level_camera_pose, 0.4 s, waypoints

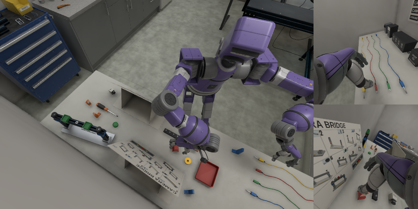R 126 881 237, -18 98 -9, -89 -12 45, 59, tips 15 10 124, 24 84 125, 7 84 125, -10 40 66. L 657 840 165, -10 95 -31, -95 0 30, 54, tips 15 -12 124, 24 -81 125, 6 -81 125, -10 -40 66. Base. Camera 1063, 1 85 52, 100 -1 0
R531720309482598491411488545059t500500500i500500500m500500500r500500500 L664710291490595469405500530054t500500500i500500500m500500500r500500500 B500500500

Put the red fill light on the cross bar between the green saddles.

R534727315476597492443493582059
